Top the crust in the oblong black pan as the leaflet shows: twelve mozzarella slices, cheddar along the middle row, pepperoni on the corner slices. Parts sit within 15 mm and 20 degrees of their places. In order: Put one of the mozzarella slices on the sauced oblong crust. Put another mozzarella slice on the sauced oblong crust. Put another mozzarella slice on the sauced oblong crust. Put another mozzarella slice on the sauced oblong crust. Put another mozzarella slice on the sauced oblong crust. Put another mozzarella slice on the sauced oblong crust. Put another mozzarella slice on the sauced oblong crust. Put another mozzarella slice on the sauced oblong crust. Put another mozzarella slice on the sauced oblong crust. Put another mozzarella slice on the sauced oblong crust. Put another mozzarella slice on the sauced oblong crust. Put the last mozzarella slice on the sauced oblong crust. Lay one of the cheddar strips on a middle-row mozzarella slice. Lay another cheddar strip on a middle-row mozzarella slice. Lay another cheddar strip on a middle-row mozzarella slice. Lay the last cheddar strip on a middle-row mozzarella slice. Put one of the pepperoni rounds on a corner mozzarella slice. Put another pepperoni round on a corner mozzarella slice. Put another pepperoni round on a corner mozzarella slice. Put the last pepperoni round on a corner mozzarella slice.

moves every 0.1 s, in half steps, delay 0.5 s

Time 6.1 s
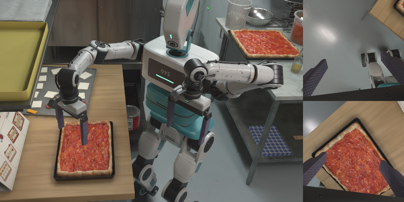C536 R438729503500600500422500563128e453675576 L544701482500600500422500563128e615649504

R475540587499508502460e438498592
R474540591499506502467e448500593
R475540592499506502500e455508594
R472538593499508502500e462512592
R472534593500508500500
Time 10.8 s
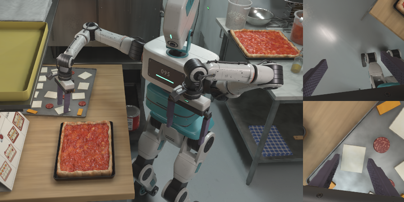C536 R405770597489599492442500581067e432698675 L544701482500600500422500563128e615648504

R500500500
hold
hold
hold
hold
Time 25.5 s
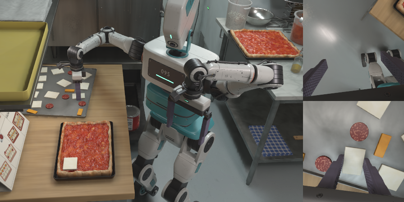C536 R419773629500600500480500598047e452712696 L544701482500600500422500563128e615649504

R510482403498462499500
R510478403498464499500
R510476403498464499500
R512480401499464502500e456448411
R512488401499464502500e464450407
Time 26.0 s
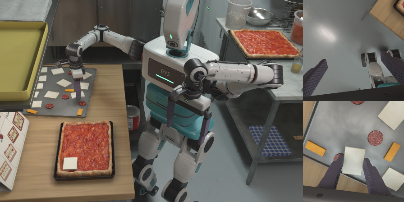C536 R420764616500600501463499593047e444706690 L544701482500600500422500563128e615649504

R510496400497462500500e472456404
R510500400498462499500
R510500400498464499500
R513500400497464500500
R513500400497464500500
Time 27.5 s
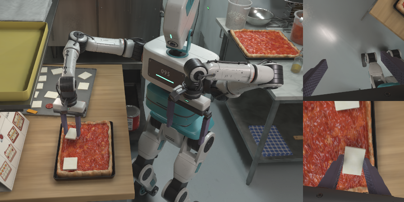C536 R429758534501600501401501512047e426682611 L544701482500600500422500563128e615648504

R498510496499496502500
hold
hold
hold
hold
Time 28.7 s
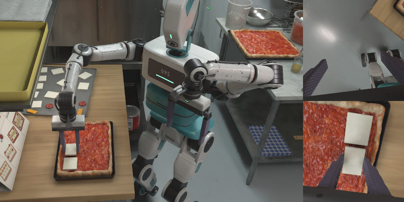C536 R431763517500600500401500488047e434688591 L544701482500600500422500563128e615648504

hold
hold
hold
R499484502
R499470504500498500500e500478506
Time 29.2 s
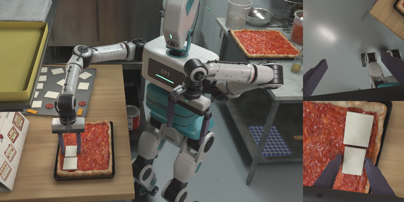C536 R431766517500600500401500488060e434689591 L544701482500600500422500563128e615648504

R500464527500490500500
R500468555500482500508
R497478582498474499500
R494492601501470498500
R490498608501468498500e466494603
R486500610501468498500e473496607
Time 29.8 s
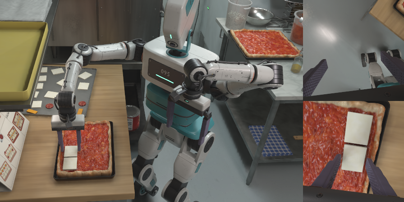C536 R431762518500600500401500486060e434687592 L544701482500600500422500563128e615648504

R482500609501468498500
R478502608503468500500
R472502608503468500500
R468500607503468500500
R462500605501468498500
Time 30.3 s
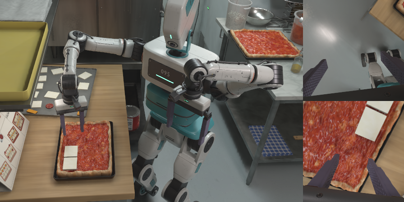C536 R429758543500600499408499461068e424683615 L544702482500600500422500563128e615649504

R457500601501468498500
R453502600503468500500
R450506597502468501500
R445514593502468501500
R442522590503468500500
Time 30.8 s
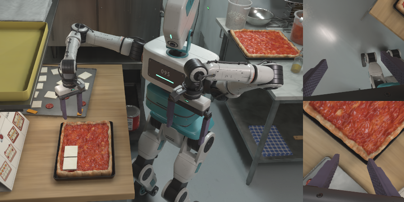C536 R422758572500600499424499435068e422687645 L544701482500600500422500563128e615649504

R438524586503468500500
R434522585502468501500
R431514583502468501500
R429508579500470500500
R436506564500474500500
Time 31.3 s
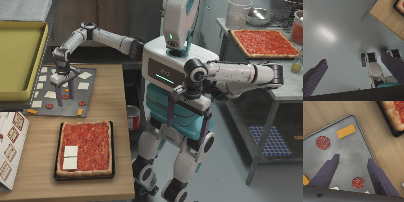C536 R408760599500600499448500415068e429695670 L544701482500600500422500563128e615649504

R449508549500478503500
R468510531500484503500
R483510517502492501500
R492506506
hold
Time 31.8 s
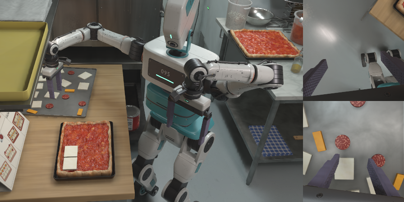C536 R390765622501600500474500403068e435700681 L544701482500600500422500563128e615649504

R500500500
hold
R500502500500500500497
R500514497500498500496
R500526497
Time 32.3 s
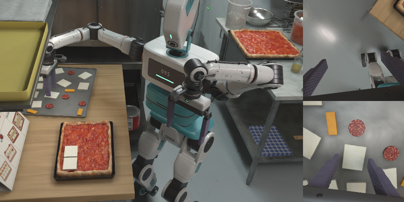C536 R383767628500600500484500401068e436700681 L544701482500600500422500563128e615649504

R500526497
R501522498
R500514500499500502497
R500508500
R500504500500500500497
hold
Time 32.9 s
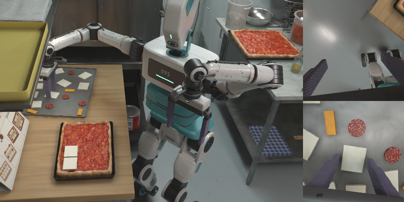C536 R383770628500600500485500401064e436700681 L544701482500600500422500563128e615649504

R500500500500500500497
hold
hold
R500500500500500500497
hold
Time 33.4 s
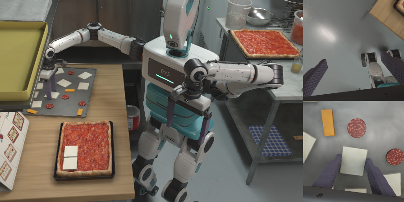C536 R383773627500600500485500401058e436700681 L544701482500600500422500563128e615649504

hold
R500500500500500500497
hold
hold
hold
R500500500500500500497
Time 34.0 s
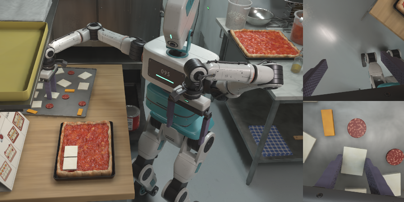C536 R383773627500600500485500401053e436700681 L544701482500600500422500563128e615649504

R500500500500500500496
hold
hold
R500484500
R503470497500502500500
R514462481500510500500
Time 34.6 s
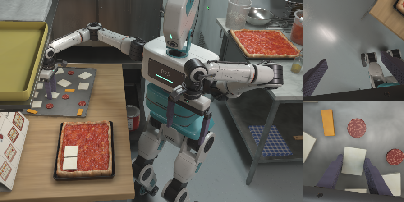C536 R383773627500600500485500401050e436700681 L544701482500600500422500563128e615649504

R530462463500520500500
R546474442500528500500
R556488424500534500500
R560490417501536498500
R558484415500536497500
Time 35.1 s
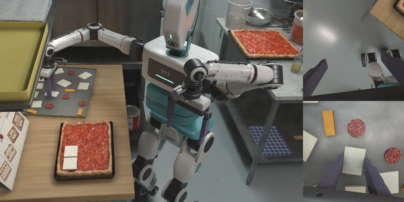C536 R384770627500600500484500401048e436700681 L544701482500600500422500563128e615649504

R555478415498536499500
R554476414500536500500e474478445
R551482411498536499500
R548488409498536499500
R546496408498536499500
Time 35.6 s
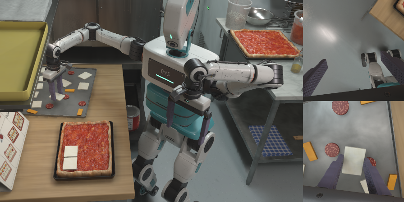C536 R396763610499600500459500409048e432698676 L544701482500600500422500563128e615648504

R545498406500534500500
R542500406500534500500e484480412
R539500404498536499500e491478410
R536498404498536499500
R534500403498536499500
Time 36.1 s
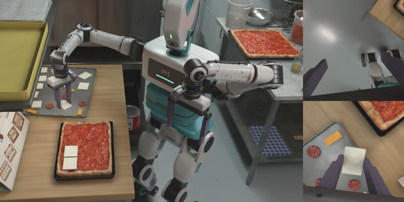C536 R410758586500600500430500428048e425693660 L544701482500600500422500563128e615648504

R530502402499536502500
R528506405499534502500
R523512419497528500500
R516518439497522500500
R509520465499516502500
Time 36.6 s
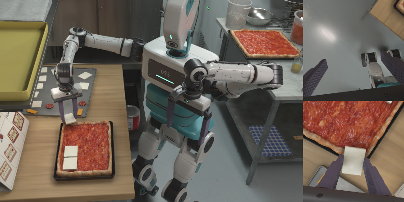C536 R422758560500600501410500455048e421689634 L544701482500600500422500563128e614649505

R503518484500508500500
R500510494
hold
R499500502499500502500
hold
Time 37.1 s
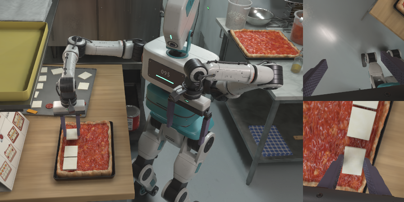C536 R428761537500600500401500483048e424689611 L544701482500600500422500563128e614649505

hold
R500510500
R501518498498502499512
R501516498
R500506500500500500500
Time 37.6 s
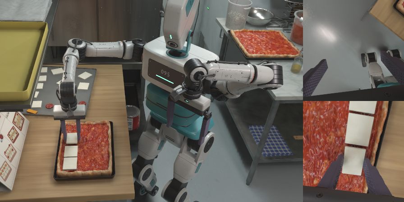C536 R429763534500600500401500487048e425690609 L544701482500600500422500563128e614649505

R500502500
hold
hold
R500486500e502484501
R499470504
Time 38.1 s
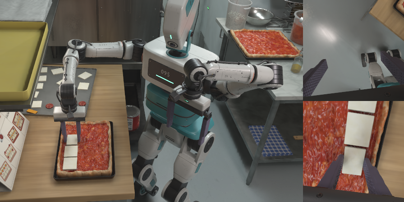C536 R429766534500600500401500488048e424692609 L544701482500600500422500563128e614649505

R499464526
R497468553500502500506
R493478578500504500500
R492490597501504498500
R494498604
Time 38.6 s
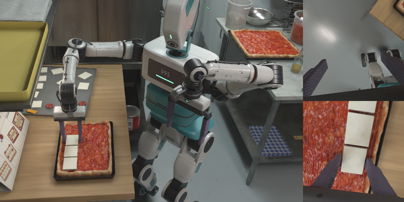C536 R429764534500600500401500488060e425690609 L544701482500600500422500563128e615649505

R493500605501504498500
R493500605
R493500605501504498500e511512603
R493502605e520512602
R493502605503504500500
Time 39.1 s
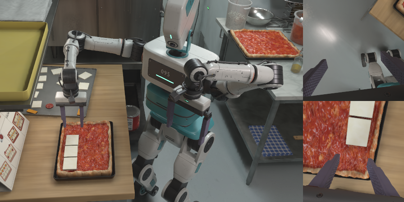C536 R428758554500600499401500490066e421688626 L544701482500600500422500563128e615649504

R493506605503504500500
R492512604
R493520603501504498500
R493526603
R493522603503504500500
